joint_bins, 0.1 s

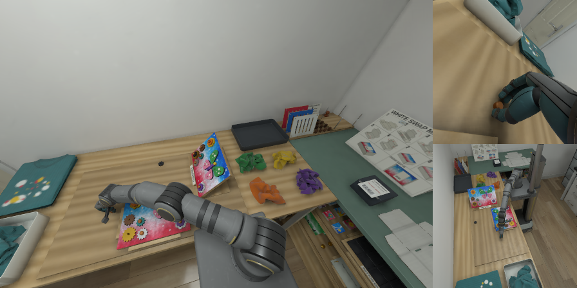R joints -53 74 11 45 -6 25 -9, 383 569 29, 0 0 -100, 40 92 0, 22, tips 12 22 105, 18 57 105, 3 56 105. Torso joints 575. Base. Camera 17 140 748, 67 -17 -72, -25 -97 0

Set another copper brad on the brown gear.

128 129 128 127 128 128 128 71 128 128 128 128 128 128 128 128 128 128 128 128 128
